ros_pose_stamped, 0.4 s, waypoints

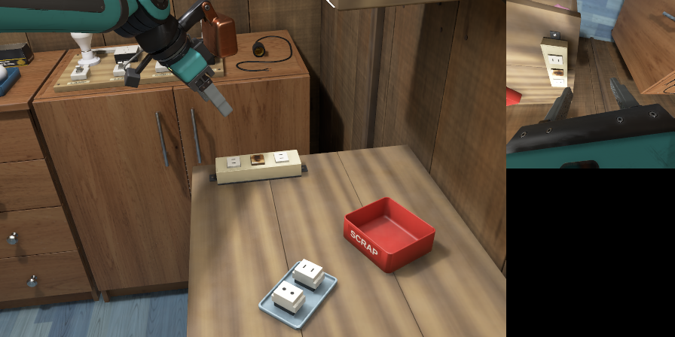R 667 112 926, 47 -17 -87, 33 94 0, 70. Camera 137 -481 1290, 60 58 -55, 66 -75 -6
pose: {position: {x: 0.6674, y: 0.1124, z: 0.9256}, orientation: {x: 0.161, y: 0.953, z: -0.044, w: 0.254}}
gripper: {position: 0.0700}

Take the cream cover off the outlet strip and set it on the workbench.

pose: {position: {x: 0.6667, y: 0.0376, z: 0.8912}, orientation: {x: 0.312, y: 0.845, z: -0.149, w: 0.407}}
